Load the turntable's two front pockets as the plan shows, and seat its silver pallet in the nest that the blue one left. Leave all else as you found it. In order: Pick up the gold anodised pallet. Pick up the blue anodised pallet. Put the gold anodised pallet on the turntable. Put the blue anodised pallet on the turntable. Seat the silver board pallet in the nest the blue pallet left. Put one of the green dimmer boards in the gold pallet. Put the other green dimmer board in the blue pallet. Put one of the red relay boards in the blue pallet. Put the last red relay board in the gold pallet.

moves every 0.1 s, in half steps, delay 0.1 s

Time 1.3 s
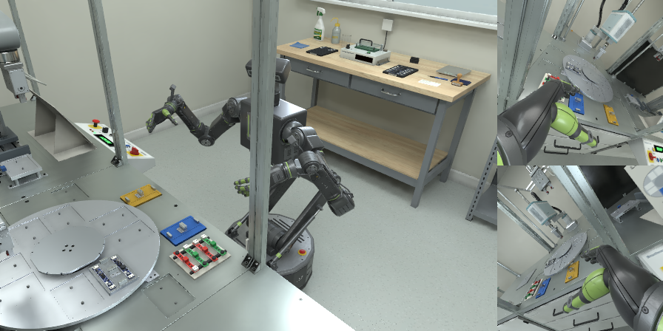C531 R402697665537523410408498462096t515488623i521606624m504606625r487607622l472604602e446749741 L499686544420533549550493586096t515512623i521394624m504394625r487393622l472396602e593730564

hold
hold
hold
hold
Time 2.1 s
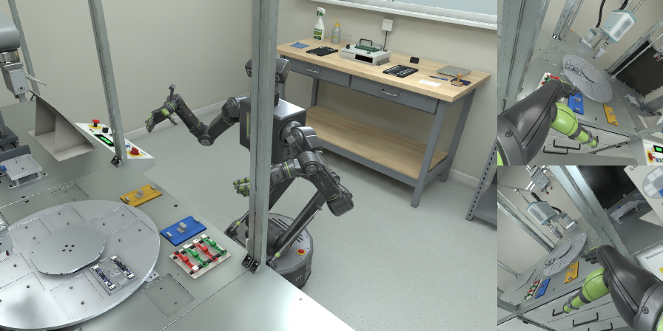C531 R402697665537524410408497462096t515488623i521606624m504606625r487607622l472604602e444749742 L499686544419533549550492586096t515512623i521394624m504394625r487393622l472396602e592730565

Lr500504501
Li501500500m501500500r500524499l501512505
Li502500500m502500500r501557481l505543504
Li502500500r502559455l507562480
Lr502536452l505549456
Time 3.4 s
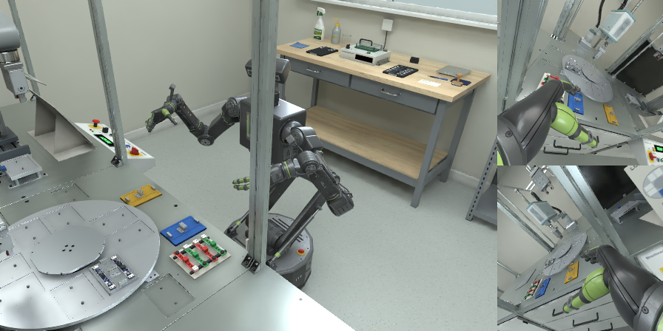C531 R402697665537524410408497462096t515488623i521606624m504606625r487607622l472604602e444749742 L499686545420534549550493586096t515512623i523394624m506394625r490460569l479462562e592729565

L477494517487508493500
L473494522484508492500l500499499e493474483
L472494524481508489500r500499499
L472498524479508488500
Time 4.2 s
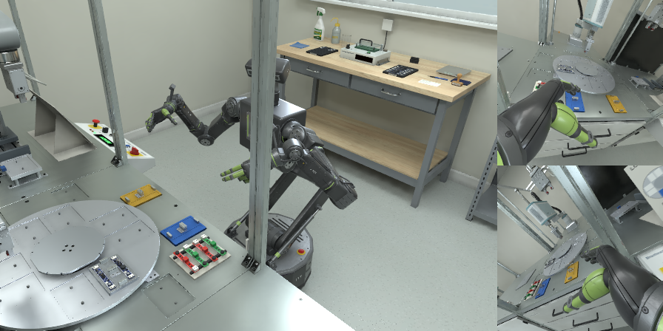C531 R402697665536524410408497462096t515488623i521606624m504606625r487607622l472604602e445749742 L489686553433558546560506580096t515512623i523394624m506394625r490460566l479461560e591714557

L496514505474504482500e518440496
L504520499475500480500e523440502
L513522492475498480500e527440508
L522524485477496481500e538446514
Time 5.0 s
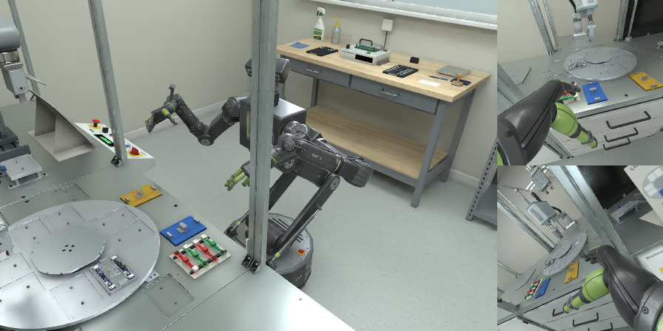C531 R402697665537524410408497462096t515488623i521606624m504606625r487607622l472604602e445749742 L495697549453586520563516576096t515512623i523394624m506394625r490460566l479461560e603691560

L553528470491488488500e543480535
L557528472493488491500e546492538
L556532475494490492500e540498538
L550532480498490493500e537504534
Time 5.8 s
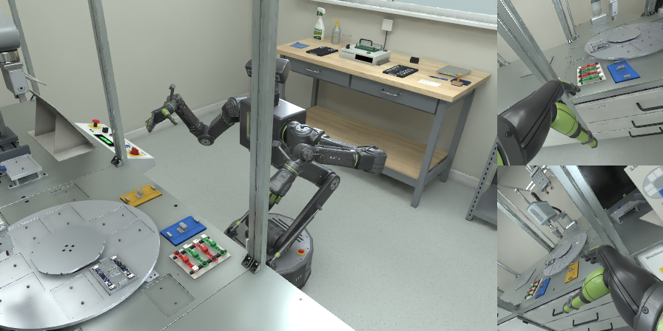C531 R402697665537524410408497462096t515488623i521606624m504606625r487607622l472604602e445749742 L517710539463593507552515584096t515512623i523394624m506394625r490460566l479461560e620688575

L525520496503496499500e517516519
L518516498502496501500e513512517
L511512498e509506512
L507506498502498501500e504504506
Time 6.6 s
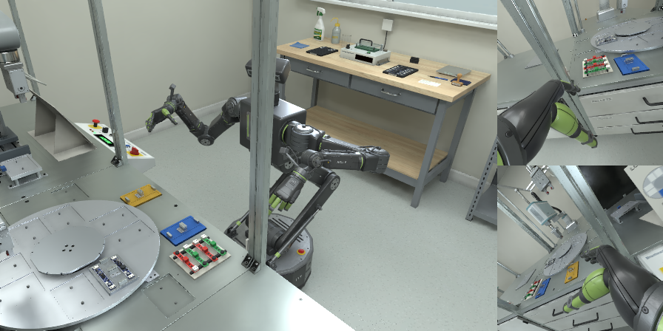C531 R402697665537524410408497462096t515488623i521606624m504606625r487607622l472604602e444749742 L524716538462592507548513586096t515512623i523394624m506394625r490460566l479461560e625691582

hold
hold
L496498499
hold
L498498499
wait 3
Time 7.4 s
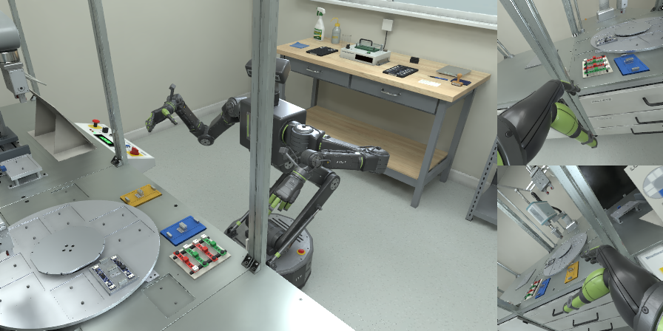C531 R402697665537524410408497462096t515488623i521606624m504606625r487607622l472604602e444749742 L524716538462592507548513586096t515512623i523394624m506394625r490460566l479461560e624691581

Rr500497501
Ri501500500m501500500r500476499l501488505
Ri502500500m502500500r501442481l505457504
Ri502500500r502441455l507438480
Rr503464451l505451456
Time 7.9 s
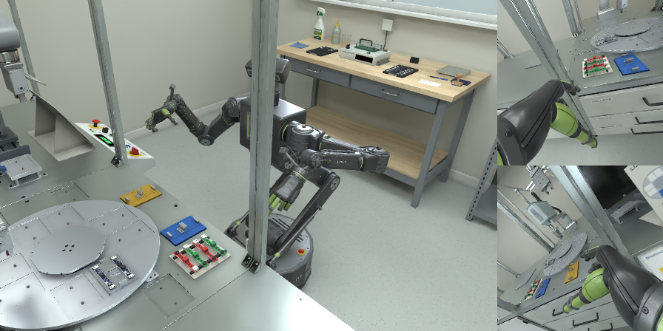C531 R402697665537524410408497462096t515488623i523605624m505606625r488561612l475573609e444749742 L524716538462592507548513586096t515512623i523394624m506394625r490460566l479461560e624691581

Rl503480459
hold
Rl500501492
R501498498t500508501i500489501m500492500r500501495 Lt500492501i500511501m500508500
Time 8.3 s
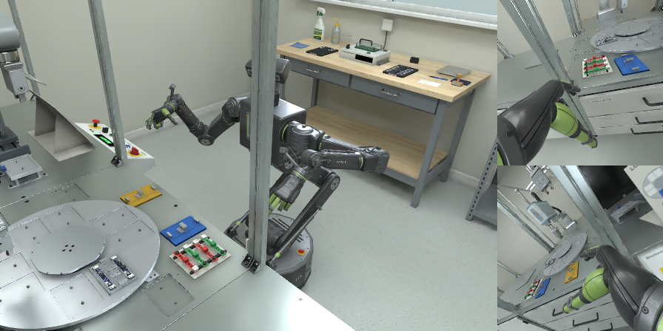C531 R402697665537524410408497462096t515488623i523606624m506606625r490539570l479539563e444749742 L524716538462592507548513586096t515512623i523394624m506394625r490460566l479461560e624691581

R505496493504498501500t500512501i500485501m500488500r500501496 Lt500488501i500515501m500512500
R511492483509496505500t500514501i501487500m500488500 L498500499t500487501i501513500m500512500
R522484469516494510500t500512500i501489500m500488500 L498502499t500488500i501511500m500512500
R533480456522492514500t500513500i500488500m500488500 Lt500487500i500512500m500512500
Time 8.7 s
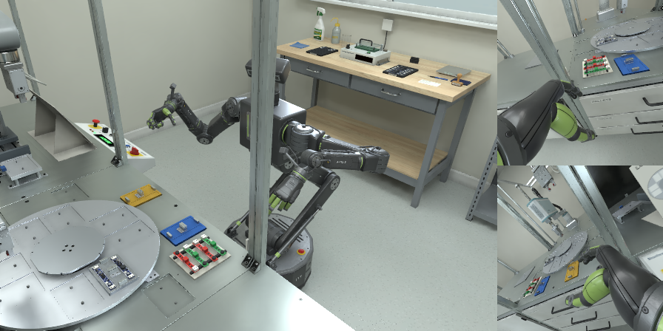C531 R404696662538529412408497460075t515501624i524590625m506594625r490540567l478538560e443747743 L524716538462592507548513586076t515499624i524410625m506407625r490460566l479461560e624691581

R542482441526492518500t500513500i500488500m500488500e446442504 L500504500t500488500i500512500m500512500
R549486428527490520500t500512500i500488500m501488500e439432493 L500504500t500488500i500512500m500512500
R554492422529488521500t500510500i500488500m501488500e433428478 L498504499t500490500i500512500m500512500
R558498417529486521500t500509500i500495500m500488500e433430457 L498504499t500491500i500505500m500512500
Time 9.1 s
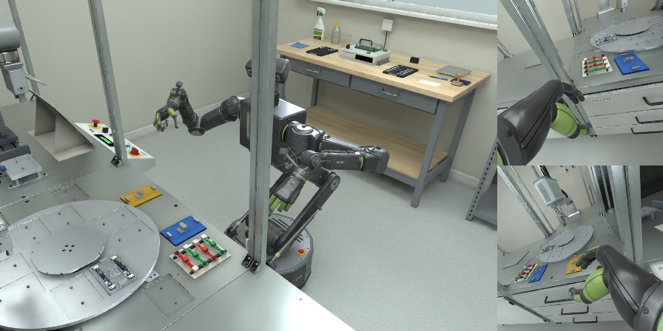C531 R414693650538550422412493452045t515517624i524574625m506578625r490540567l478538560e431735743 L524717538462592507548513586045t515484624i524426625m506422625r490460566l479461560e625691582

R560506411526486522500t500509500i500495500m500495500e438444425 L498506499501500498500t500491500i500505500m500505500
R561514407524486521500t500503500i500497500m500495500e447460400 L500508500t500497500i500503500m500505500
R562520405523486519500t500503500e458472385 L500508500t500497500
R561524407521486518500t500504499i500497499m500496499r500500499l501501499e472478382 L500508500t500496499i500503499m500504499
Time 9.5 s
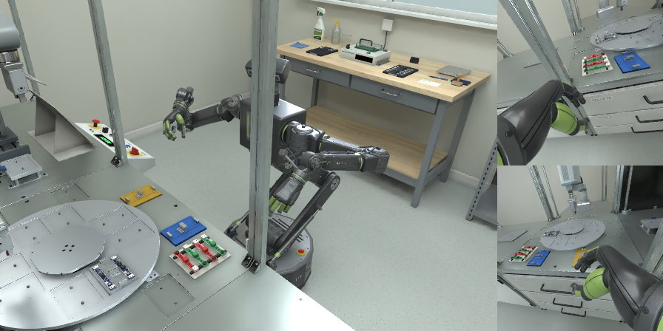C531 R427696631536570438419490442028t515525625i524568625m507569625r490540567l478538560e418723729 L524718538463593507549513587029t515476624i524432625m506431625r490460566l479461560e624691581

R561528407517486519500t500501500i500499500m500499500e486484385 L499506502t500499500i500501500m501501500
R558532408515486516500t500501500e497490390 L499506502t500496499i500502499m500502499
R555536411514486515500e507494396 L497504501t500500501i500499500m500499500
R555538411512486515500 L497504501
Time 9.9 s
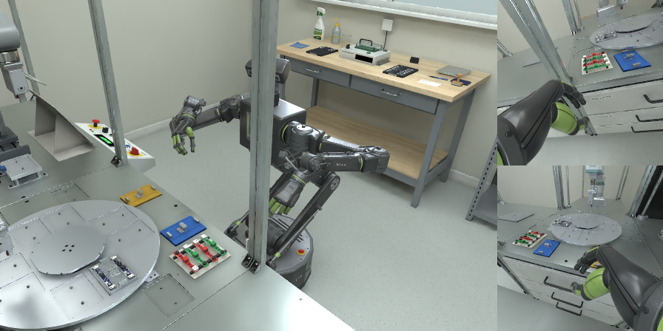C531 R440703611532582452427488432025t515527624i524566625m507567625r490540566l479539559e415719704 L524720538463593508549512587023t515473624i524435625m506434625r490460566l479461560e625691582

R555542411512488515500 L499504502
R553544413510488512500 L499504502
R552546415509488512500e531502420 L499504502t500500499
R547542421507488511500e535506427
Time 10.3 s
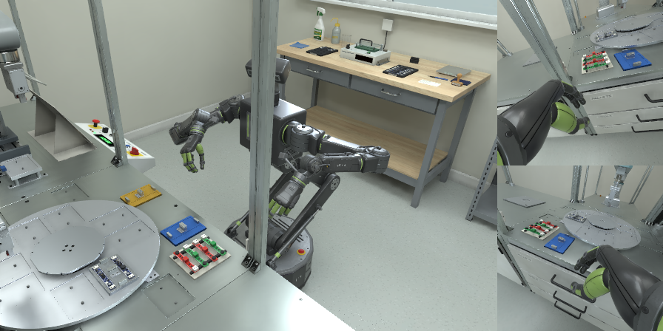C531 R453714590526590464437487424025t515527624i524566625m507567625r490540566l479539559e420718680 L524722537463593508549512587025t515473625i524433625m506433625r490460566l479461560e625690582

R541538432506490508500e527494442 L499500502
R534532446504492506500e512476462
R521522465501496503500e504474478 L499500502
R511512481499496502500e503482486
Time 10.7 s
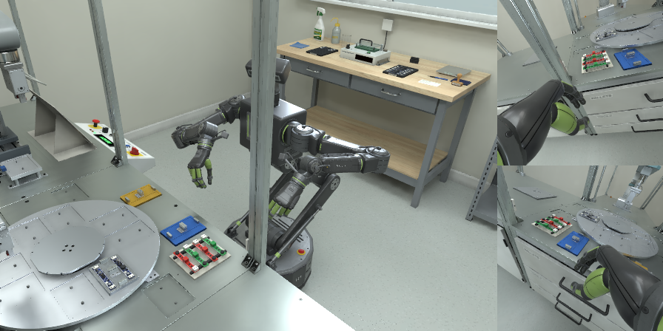C531 R460721579523592469442487419025t515527624i524566625m507567625r490540566l479539559e423716672 L524722537463593508549512587025t515473624i524433625m506433625r490460566l479461560e625690582

R503504492
R501500498500500500500
R499498502
hold
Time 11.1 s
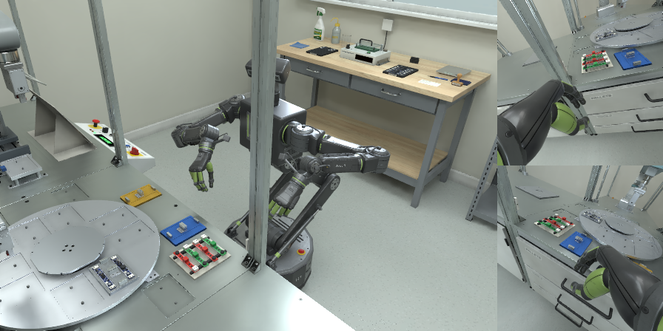C531 R461722577522593470443487419025t515527624i524566625m507567625r490540566l479539559e424714670 L524722537463593508549512586025t515473624i524433625m506433625r490460566l479461560e625690582

hold
hold
L499496504
R497496503
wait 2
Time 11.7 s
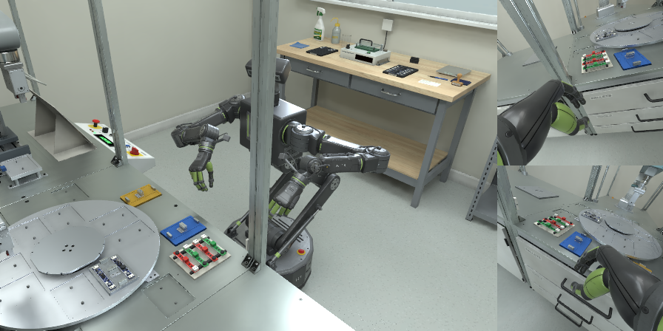C531 R461722577522593469443487419025t515527624i524566625m507567625r490540566l479539559e424714670 L524722538463593508549512587025t515473624i524433625m506433625r490460566l479461560e625690582

hold
B502500499
B509497493
B522493483
B536488473
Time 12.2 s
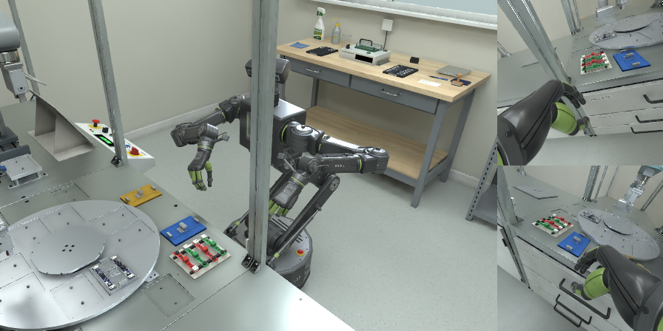C531 R456721578521593469441486420025t515527624i524566625m507567625r490540566l479539559e419713671 L518721537462592508550513585025t515473624i524433625m506433625r490460566l479461560e619690578

L488502498 B546484466
B554481460
B557480458
B556480458
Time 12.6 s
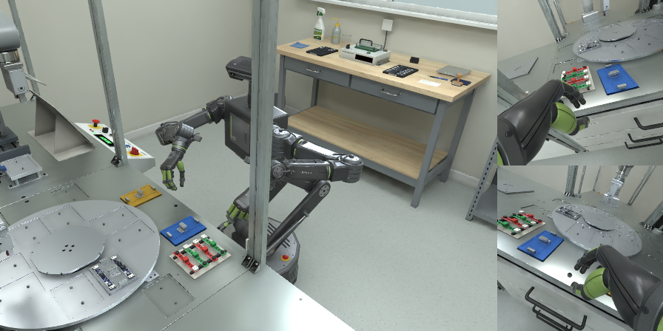C531 R426722578519593467434487426025t515527624i524566625m507567625r490540566l479539559e404714675 L484722531464593512559512580025t515473624i524433625m506433625r490460566l479461560e595690565

B552482461
B545484466
B533489475
B520493485
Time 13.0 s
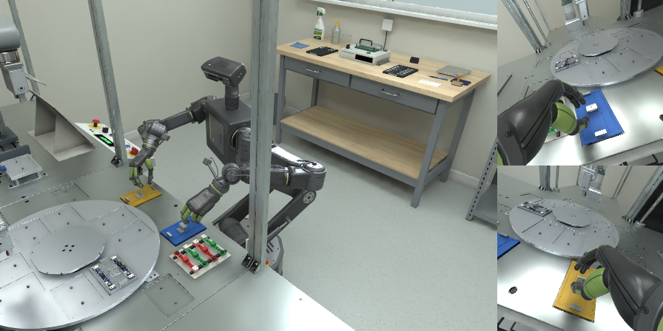C531 R394722583515593465426487434025t515527624i524566625m507567625r490540566l479539559e382713682 L447722530466593516567512573025t515473624i524433625m506433625r490460566l479461560e560690551

hold
hold
hold
hold
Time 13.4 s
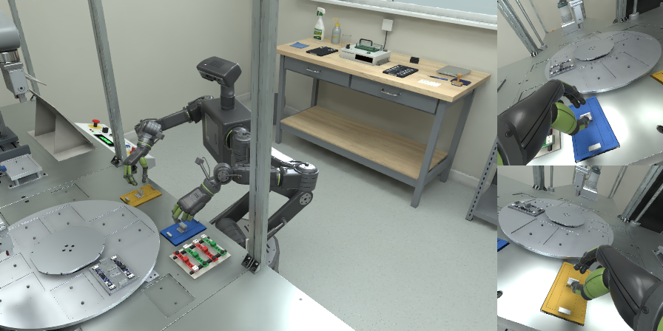C531 R391721584514593465425487435025t515527624i524566625m507567625r490540566l479539559e378713683 L443722530466592516568513572025t515473624i524433625m506433625r490460566l479461560e552690550

hold
hold
hold
hold
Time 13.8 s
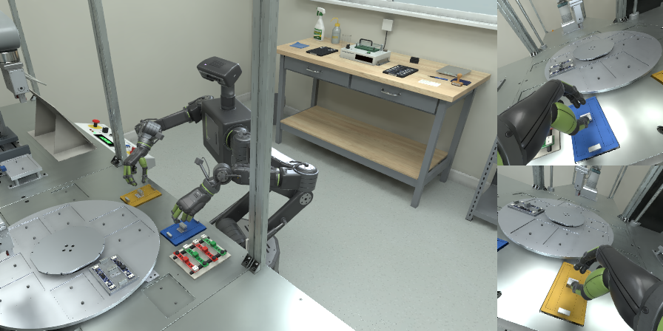C531 R391722584514593465425487435025t515527624i524566625m507567625r490540566l479539559e378713684 L443722530466593516568512572025t515473624i524433625m506433625r490460566l479461560e552690549

hold
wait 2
R500506500 L501504503
R500514500e496494505 L502512501499498502500
R500526500499500502500e494490511 L503522499501498504500
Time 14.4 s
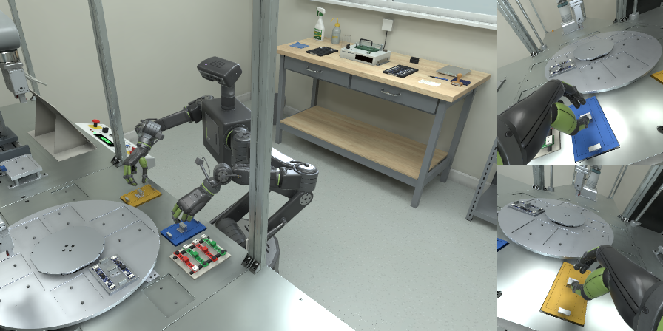C531 R391722584514593465425487435025t515527624i524566625m507567625r490540566l479539559e378714684 L443722530466593516568513572025t515473624i524433625m506433625r490460566l479461560e552690549

R498530499e496498511 L504528499501498504500
R498530499499502502500 L502526501
R499528502 L501524503
R499522502 L499520502
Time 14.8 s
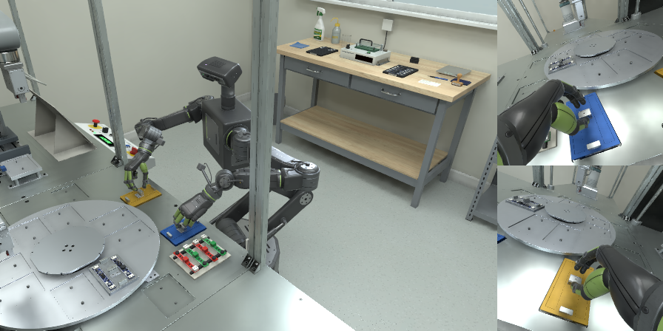C531 R391728584513593465425486436025t515527624i524566625m507567625r490540566l479539559e377713686 L443728530463592516567514573025t515473624i524433625m506433625r490460566l479461560e553690551

R499518502 L500514500
R499512502 L500508500
R499506502 L499504502
hold
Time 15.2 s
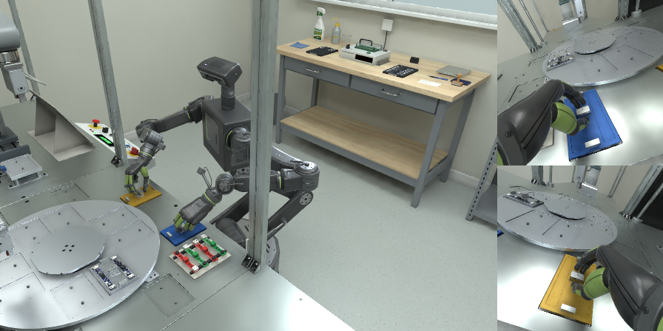C531 R391733584513593465425486436025t515527624i524566625m507567625r490540566l479539559e377716687 L443732530463592516567514573025t515473624i524433625m506433625r490460566l479461560e553690551

hold
hold
Rt500505500i500495500m500495500 Lt500496500i500504500m500504500
hold
Ri500494500m500494500 Lm500504500
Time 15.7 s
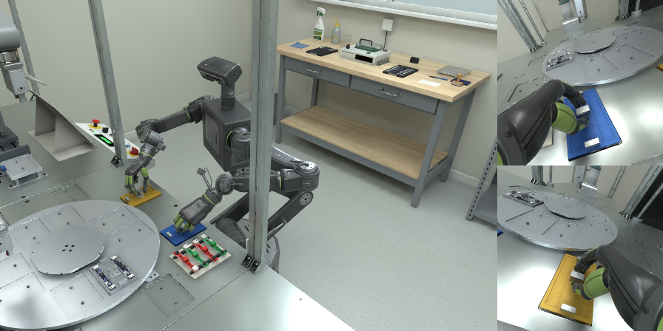C531 R391733584512593465425486436020t515529624i524564626m507565626r490540566l479539559e378716687 L443732530463592516567514573022t515472624i524435625m506435625r490460566l479461560e553690551

Rt500504500i500494500m500494500 Lt500497500i500504500m500504500
Rt500504500i500494500m500494500 Lt500497500m500504500
Rt500502500i500498500m500494500 Lt500497500i500504500m500504500
Ri499497499m499498499 Lt500497500i500504500m500504500
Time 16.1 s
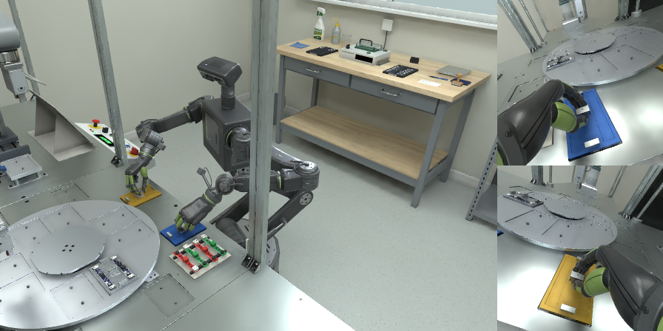C531 R390732584512593464425485436012t515533625i524559626m507559626r490540566l479539559e377716687 L443732530463592516567514573014t515468624i524440625m506439625r490460566l479461560e553690551

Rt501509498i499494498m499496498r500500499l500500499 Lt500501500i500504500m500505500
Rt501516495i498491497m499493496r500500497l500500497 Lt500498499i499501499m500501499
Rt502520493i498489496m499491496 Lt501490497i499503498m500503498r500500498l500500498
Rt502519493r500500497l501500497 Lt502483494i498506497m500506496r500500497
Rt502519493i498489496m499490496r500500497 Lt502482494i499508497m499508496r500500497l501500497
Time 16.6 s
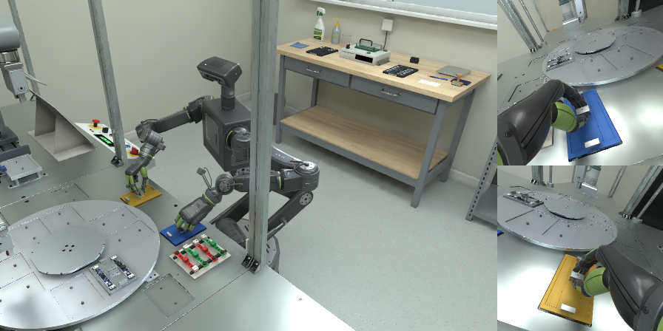C531 R390733584512593464425485436009t515534624i524558626m506559625r490540563l479539557e377716687 L443732530463592516567514573011t515466624i524441625m506441625r490460565l479461558e553690551

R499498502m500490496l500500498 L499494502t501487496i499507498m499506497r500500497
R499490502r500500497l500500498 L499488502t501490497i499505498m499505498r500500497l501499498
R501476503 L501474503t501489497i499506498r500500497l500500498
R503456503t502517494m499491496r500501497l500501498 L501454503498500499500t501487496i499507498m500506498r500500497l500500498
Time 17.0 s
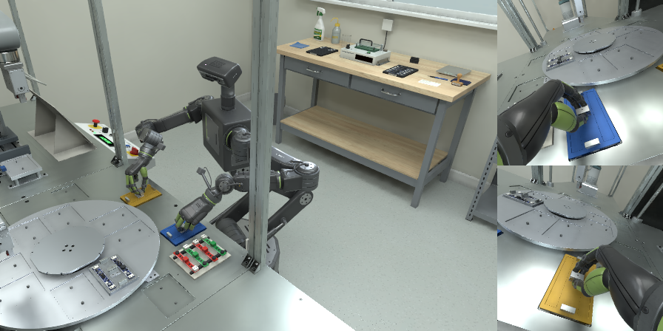C531 R390732584513593465425486436009t515534624i524558626m507558626r490540560l479540554e377715686 L443731530464592516567513573010t515466624i523441625m506441625r490460561l479460556e553690551

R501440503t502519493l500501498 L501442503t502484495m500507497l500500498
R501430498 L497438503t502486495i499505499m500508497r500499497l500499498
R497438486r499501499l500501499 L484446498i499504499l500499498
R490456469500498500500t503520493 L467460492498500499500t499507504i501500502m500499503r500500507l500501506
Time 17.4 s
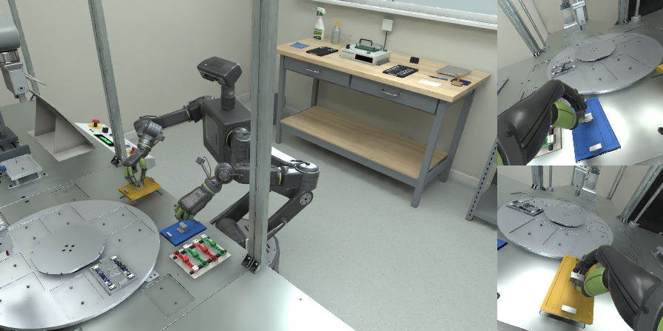C531 R391720583513593465425486436009t514534624i524557626m506558626r490541557l479541552e376709684 L443719530464592515567514573000t516455621i523446624m506447622r490459558l479460553e553690550

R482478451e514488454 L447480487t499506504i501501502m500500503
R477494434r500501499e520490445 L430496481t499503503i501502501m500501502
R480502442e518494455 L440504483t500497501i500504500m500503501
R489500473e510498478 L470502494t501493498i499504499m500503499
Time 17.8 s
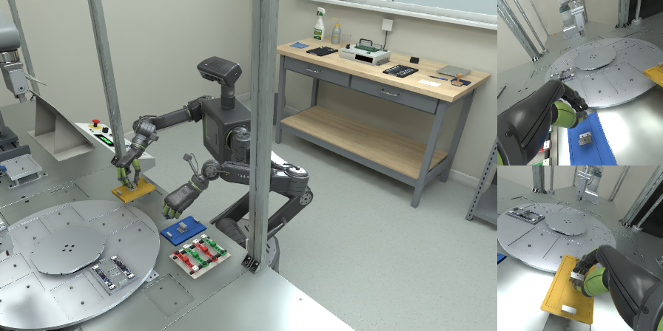C531 R387717571513593466425487435009t514534624i524557626m506558626r490542556l478541551e379705675 L431716526464592515567514573000t515460625i524447626m506448625r490460565l479461559e542689542

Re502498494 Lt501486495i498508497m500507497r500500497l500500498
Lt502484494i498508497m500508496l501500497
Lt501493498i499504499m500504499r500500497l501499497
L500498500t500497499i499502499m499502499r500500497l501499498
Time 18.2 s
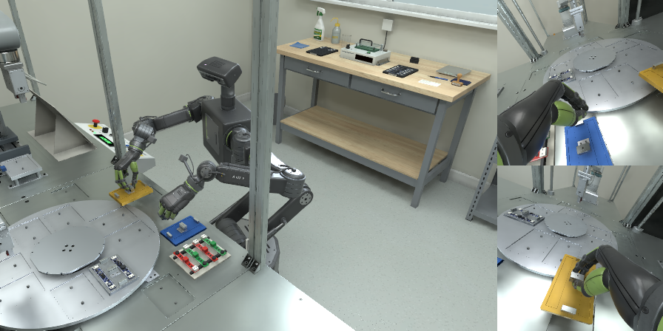C531 R386718570513593465425486435009t514534624i524557626m506558626r490542556l478541551e380705673 L429716526464592515567514573000t515456624i524450625m507450625r491460563l479461557e539690539

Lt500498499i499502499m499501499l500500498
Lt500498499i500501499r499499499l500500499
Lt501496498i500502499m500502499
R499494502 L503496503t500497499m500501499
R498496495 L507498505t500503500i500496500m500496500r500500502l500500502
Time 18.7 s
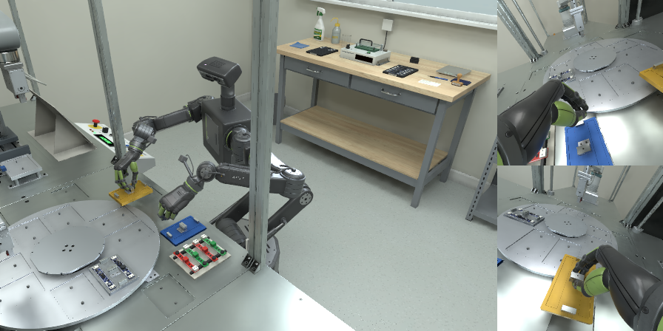C531 R386718569513593465425486435009t514534624i524557626m506558626r490542556l478541551e380705673 L429717526464592515567514573000t515458624i524449625m506449625r490459561l479460555e538690539

R495498485 L514500507t500511501i500489501m500488501r500501504l500501504
R490498473 L524504509t500515500i500485500m500488500r500501505l500501504
R486500461500502500500 L534506512t500512500i499488500m500489500r500501503
R487502448501502498500e517466457 L543508516r500500502
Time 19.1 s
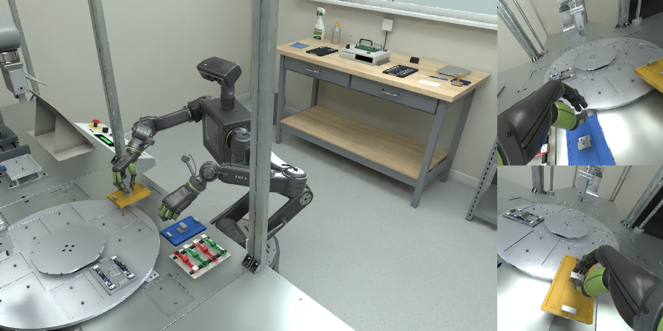C531 R384718566513593465425486435009t514534624i524557626m506558626r490542556l478541551e381704670 L432717526464592515567515573012t515467624i524440626m506439625r490460564l478461558e542689541

R482504443501502498500e517448457 L547512517
R480502444e521450459 L541520515
R480502448500502500500e527452454 L531528513m500499500
R483502452500504500500e531460456 L518532509
